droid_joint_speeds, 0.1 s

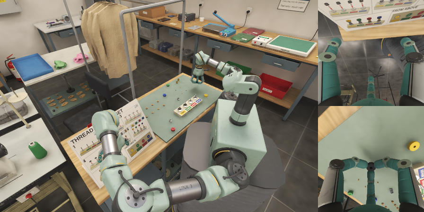R joints 107 105 -94 88 -142 128 26, 230 -691 876, 0 -1 -100, -1 100 -1, 17, tips 0 -17 132, 14 8 132, -14 8 132. L joints 114 39 -96 93 -112 121 -82, 505 214 1006, 0 0 -100, -9 -100 0, 142, tips 0 82 147, 71 -41 147, -71 -41 147. Torso joints 252. Base. Camera 200 547 1664, 22 -72 -66, -96 -27 -3

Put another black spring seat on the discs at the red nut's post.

[-0.02, 0.04, 0.13, 0.86, 0.08, 0.24, 0.68, 0.98, 0.000, 0.000, 0.000, 0.000, 0.000, 0.000, 0.000, 0.000, 0.000, 0.00, 0.00, 0.00, 0.00, 0.00, 0.00, 0.00, 0.00, 0.000, 0.000, 0.000, 0.000, 0.000, 0.000, 0.000, 0.000, 0.000, 0.000, 0.000, 0.000, 0.00]
